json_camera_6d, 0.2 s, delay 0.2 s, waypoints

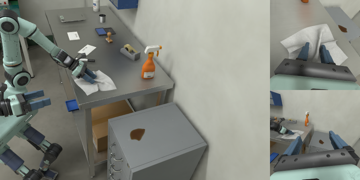R -371 30 912, 82 -25 51, 57 30 -76, 94. L -249 -66 1336, 73 55 40, -7 65 -76, 40. Camera 1714, 9 -75 -65
{"right": {"position": [-0.371, 0.030, 0.912], "rotation": [-0.038, -0.918, -0.394, 0.569, 0.305, -0.764], "gripper": 0.094}, "left": {"position": [-0.249, -0.066, 1.336], "rotation": [0.678, -0.527, -0.513, -0.068, 0.649, -0.758], "gripper": 0.040}}

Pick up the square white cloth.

{"right": {"position": [-0.371, 0.030, 0.912], "rotation": [-0.038, -0.918, -0.394, 0.569, 0.305, -0.764], "gripper": 0.094}, "left": {"position": [-0.254, -0.065, 1.337], "rotation": [0.684, -0.527, -0.505, -0.060, 0.649, -0.759], "gripper": 0.023}}
